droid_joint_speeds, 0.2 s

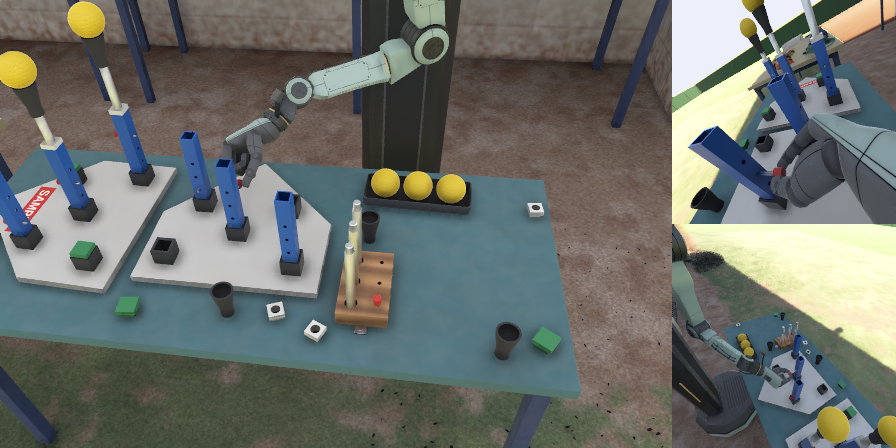R joints 60 -14 97 41 -32 31, 430 -338 131, 87 10 -49, 2 -99 -17, 4, tips 20 40 148, 22 71 150, 8 54 76, -14 52 67. Torso joints 711. Base. Camera 1377 113 991, -69 -16 -71, -19 98 -3

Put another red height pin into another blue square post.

[-0.06, 0.02, -0.01, -0.08, 0.03, 0.10, 1.00, 0.000, 0.000, 0.000, 0.000, 0.000, 0.000, 0.000, 0.000, 0.000, 0.000, 0.000, 0.000, 0.000, 0.000, 0.000, 0.00]
